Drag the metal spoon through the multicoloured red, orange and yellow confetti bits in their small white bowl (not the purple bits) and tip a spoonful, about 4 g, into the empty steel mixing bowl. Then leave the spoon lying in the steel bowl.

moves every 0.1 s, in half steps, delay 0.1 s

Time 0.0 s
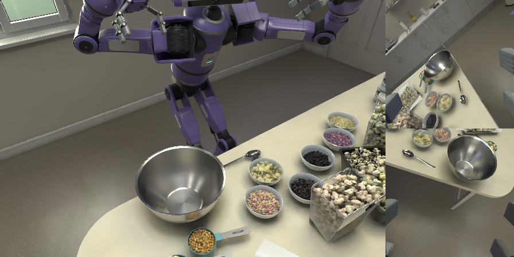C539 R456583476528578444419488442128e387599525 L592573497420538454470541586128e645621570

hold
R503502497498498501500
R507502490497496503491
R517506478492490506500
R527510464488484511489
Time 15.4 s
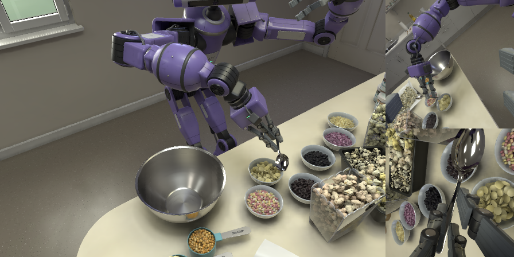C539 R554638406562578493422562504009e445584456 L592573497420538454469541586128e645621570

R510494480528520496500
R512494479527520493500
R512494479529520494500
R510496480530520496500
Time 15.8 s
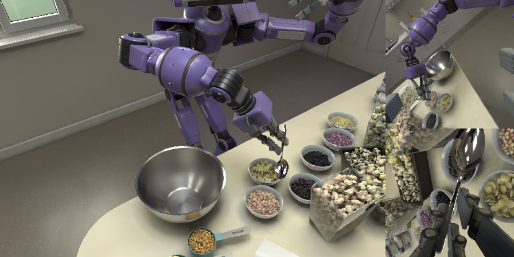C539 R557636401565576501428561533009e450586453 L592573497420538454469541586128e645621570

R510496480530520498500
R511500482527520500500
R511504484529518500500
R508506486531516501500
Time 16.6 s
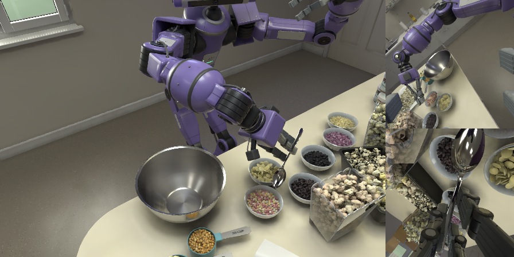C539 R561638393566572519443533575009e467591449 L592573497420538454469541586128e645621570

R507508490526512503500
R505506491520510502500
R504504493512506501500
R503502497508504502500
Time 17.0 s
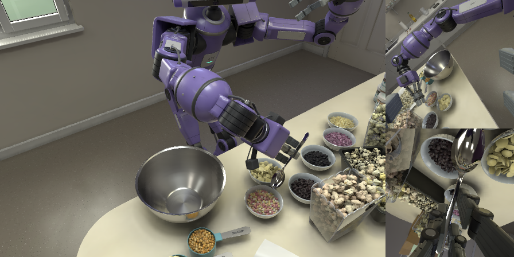C539 R562639391567570526449517584009e476596447 L592573497420538454469541586128e645621570

hold
hold
hold
R497508497
R497516497
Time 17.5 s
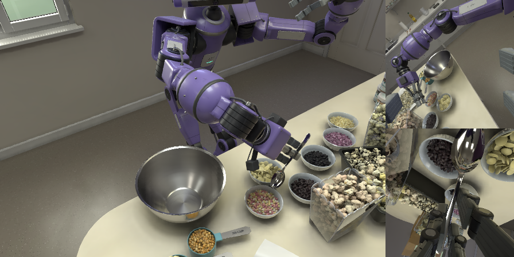C539 R563640391567570527450515585009e479596447 L592573497420538454470541586128e645621570

R495528496499500502500
R492536493499500504500
R490538493496498505500
R490538493496498505500
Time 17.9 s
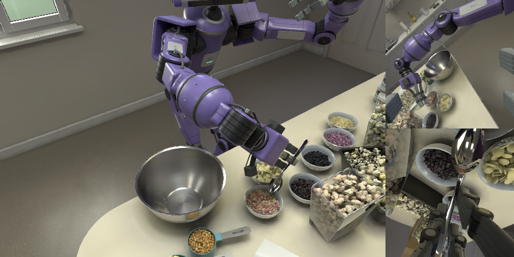C539 R561645390566571527449515585009e479599447 L592573497420538454470541586128e645621570

R492536493496500507500
R492532493496500507500
R492528493493500510500
R492524493492500514500e508490500
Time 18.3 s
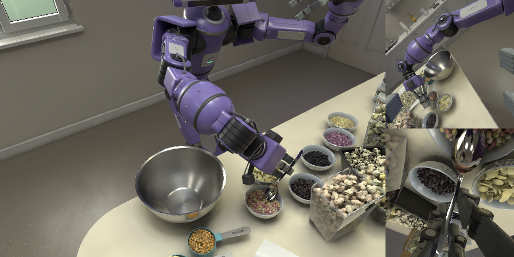C539 R559653388562574525448515584009e480602446 L592573497420538454470541586128e645621570

R493518494491498516500e516484503
R497516495490496520500
R499516498489496524500
R501514498488496526500
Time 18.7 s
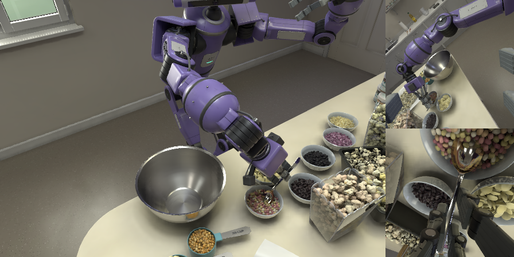C539 R558658387552583521445514582009e483599447 L592573497420538454470541586128e645621569

R503514503488496528500
R505514504487496530500
R507512504487496532500
R509510505487496532500
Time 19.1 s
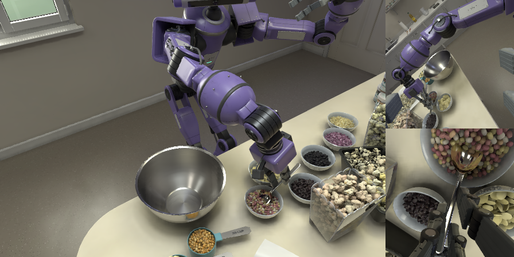C539 R558661387533594514440509579009e491596448 L592573497420538454470541586128e645621569

R509508505487498532500
R507504506487498532500
R507494504486498527500
R507488504485500523500
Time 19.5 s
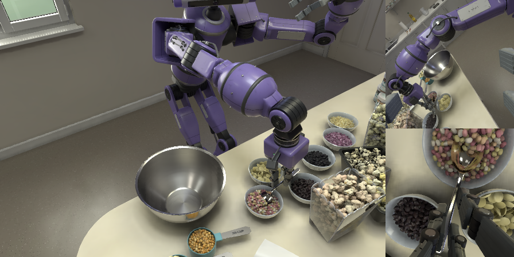C539 R560663388509600504437503577009e502593451 L592573497420538454470541586128e645621569

R505482506488500521500
R505478506489500518500
R506480502492500512500
R502488501495500509500
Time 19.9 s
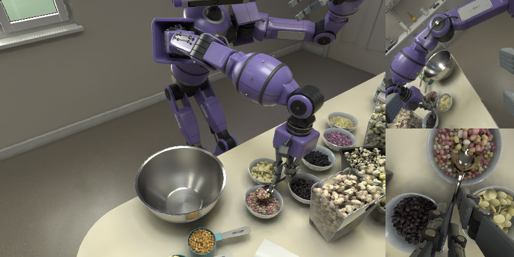C539 R561659389493600494436501577009e508589454 L592573497420538454470541586128e645621569

hold
hold
hold
hold
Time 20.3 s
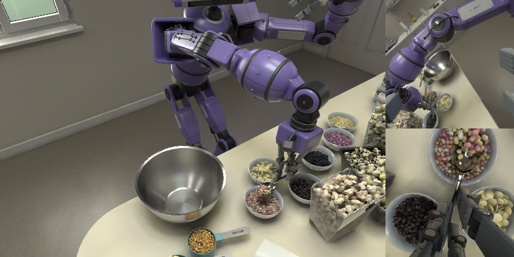C539 R561658389489599492436500577009e510588455 L592573497420538454470541586128e645621570

hold
hold
R498494501
R494488500500502500500
